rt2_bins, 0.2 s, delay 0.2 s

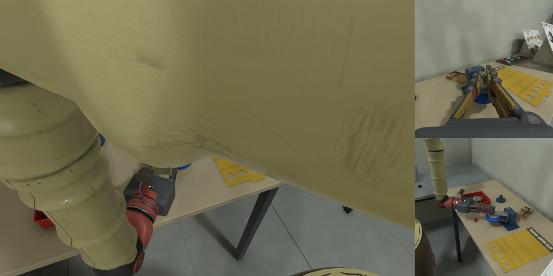R 533 146 110, 86 -50 -7, -50 -86 0, 11. Base. Camera 131 202 562, 66 -23 -72, -26 -96 6

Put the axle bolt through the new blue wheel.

0 127 128 128 128 128 128 213 128 128 128
